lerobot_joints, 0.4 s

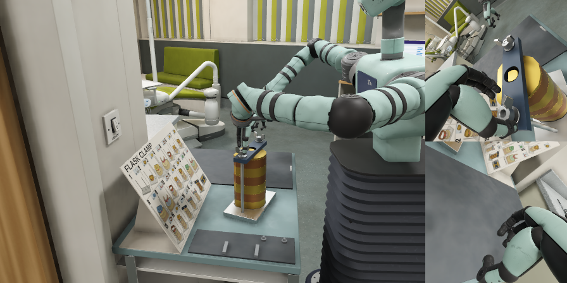R joints 81 94 -108 110 118 -18 -25, 440 -359 880, 0 0 -100, 77 64 0, 21, tips 13 16 91, 14 63 91, 6 36 63. L joints 78 66 -66 96 133 -69 -23, 505 158 1007, 1 0 -100, -14 99 0, 47, tips 12 -10 104, 18 -69 105, 4 -69 105. Torso joints 257. Base. Camera 500 1138 1396, 10 -93 -35, -100 -9 -4
{"right_j1.pos": 80.8, "right_j2.pos": 93.9, "right_j3.pos": -107.8, "right_j4.pos": 109.6, "right_j5.pos": 118.2, "right_j6.pos": -18.1, "right_j7.pos": -25.3, "right_grip.pos": 26, "right_thumb_x.pos": 13.1, "right_thumb_y.pos": 15.7, "right_thumb_z.pos": 90.8, "right_index_x.pos": 13.6, "right_index_y.pos": 63.0, "right_index_z.pos": 91.2, "right_middle_x.pos": 5.6, "right_middle_y.pos": 36.3, "right_middle_z.pos": 62.6, "left_j1.pos": 77.8, "left_j2.pos": 65.8, "left_j3.pos": -65.8, "left_j4.pos": 96.0, "left_j5.pos": 133.4, "left_j6.pos": -69.3, "left_j7.pos": -23.0, "left_grip.pos": 58, "left_thumb_x.pos": 12.3, "left_thumb_y.pos": -9.7, "left_thumb_z.pos": 104.1, "left_index_x.pos": 17.6, "left_index_y.pos": -69.3, "left_index_z.pos": 105.5, "left_middle_x.pos": 3.8, "left_middle_y.pos": -69.3, "left_middle_z.pos": 105.4, "t1.pos": 257.2, "forward.pos": 0.0, "left.pos": 0.0, "turn_left.pos": 0.0}

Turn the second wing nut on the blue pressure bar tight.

{"right_j1.pos": 80.7, "right_j2.pos": 93.9, "right_j3.pos": -107.7, "right_j4.pos": 109.6, "right_j5.pos": 118.4, "right_j6.pos": -18.1, "right_j7.pos": -25.5, "right_grip.pos": 27, "right_thumb_x.pos": 13.3, "right_thumb_y.pos": 15.2, "right_thumb_z.pos": 90.0, "right_index_x.pos": 13.6, "right_index_y.pos": 62.8, "right_index_z.pos": 91.4, "right_middle_x.pos": 5.6, "right_middle_y.pos": 36.3, "right_middle_z.pos": 62.7, "left_j1.pos": 80.7, "left_j2.pos": 60.9, "left_j3.pos": -67.8, "left_j4.pos": 89.6, "left_j5.pos": 129.1, "left_j6.pos": -67.0, "left_j7.pos": -16.2, "left_grip.pos": 60, "left_thumb_x.pos": 12.4, "left_thumb_y.pos": -8.9, "left_thumb_z.pos": 104.1, "left_index_x.pos": 17.6, "left_index_y.pos": -69.8, "left_index_z.pos": 105.4, "left_middle_x.pos": 3.8, "left_middle_y.pos": -69.7, "left_middle_z.pos": 105.3, "t1.pos": 257.2, "forward.pos": 0.1, "left.pos": -0.2, "turn_left.pos": 0.0}
